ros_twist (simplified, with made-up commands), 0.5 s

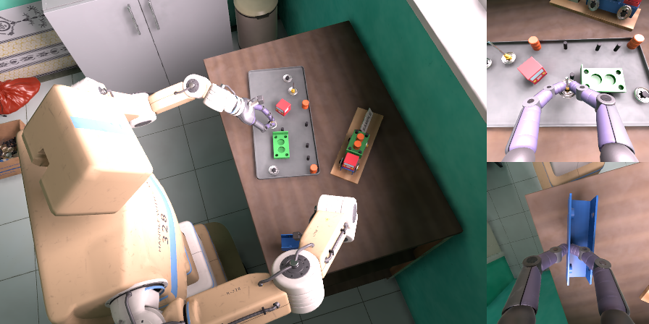R 436 -175 83, -21 10 -97, 39 92 1, 0, tips 0 -6 145, 0 7 146. L 506 265 60, 66 -21 -73, -30 -95 0, 3, tips 0 9 146, 0 -10 147. Base. Camera 222 -399 1257, 11 42 -90, 93 -37 -6

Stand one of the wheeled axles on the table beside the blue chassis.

right_twist: {linear: {x: -0.011, y: 0.012, z: 0.030}, angular: {x: 0.01, y: -0.42, z: 0.57}}
right_gripper: {position: 0.000}
right_thumb: {thumb_x: 0.000, thumb_y: 0.000, thumb_z: 0.000}
right_index: {index_x: 0.000, index_y: 0.000, index_z: 0.000}
left_twist: {linear: {x: -0.054, y: -0.205, z: 0.037}, angular: {x: 0.02, y: 0.07, z: -0.06}}
left_gripper: {position: 0.000}
left_thumb: {thumb_x: 0.000, thumb_y: 0.000, thumb_z: 0.000}
left_index: {index_x: 0.000, index_y: 0.000, index_z: 0.000}
cmd_vel: {linear: {x: 0.000, y: 0.000}, angular: {z: 0.000}}
